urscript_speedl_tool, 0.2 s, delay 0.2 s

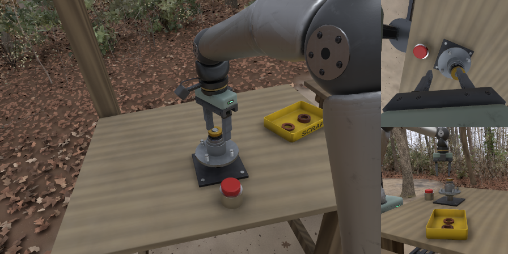R 25 372 541, 0 100 1, -56 0 83, 60. Base. Camera 539, -7 54 84, 99 13 0

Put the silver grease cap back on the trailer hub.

speedl(in_tool([0.083, -0.139, 0.127, 0.02, -0.01, -0.47]), a=5)
rq_move(73)
set_base([0.000, 0.000, 0.00])
